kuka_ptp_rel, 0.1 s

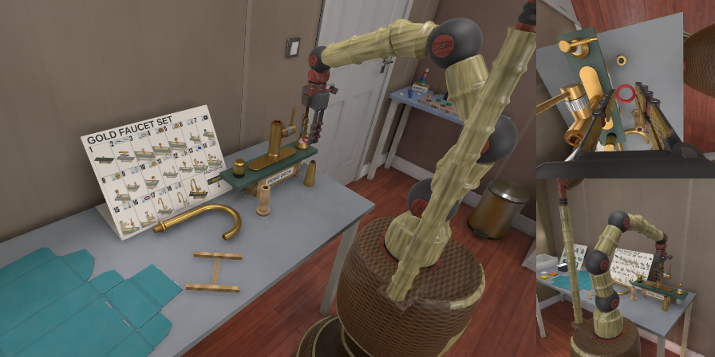R joints 4 -12 44 84 -1 65 -86, 524 -38 249, -1 -1 -100, -99 14 1, 39. Torso joints 110. Base. Camera -162 857 818, 57 -59 -57, -67 -74 9

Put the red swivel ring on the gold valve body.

PTP_REL {A1 -0.99, A2 2.11, A3 -1.66, A4 -2.78, A5 0.00, A6 2.32, A7 0.98}
GRIP(29.5)
